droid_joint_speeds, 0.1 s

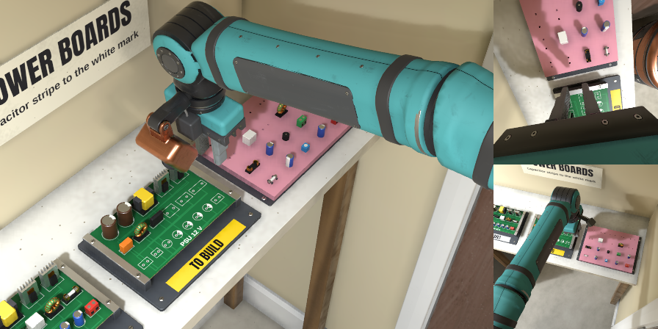R joints -4 12 95 -8 73 -91, 769 21 59, 2 -14 -99, -99 -14 0, 24. Camera 174 539 873, 48 -48 -73, -68 -73 3

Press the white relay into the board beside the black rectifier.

[0.36, 0.10, -0.07, 0.35, 0.02, -0.49, 0.77]
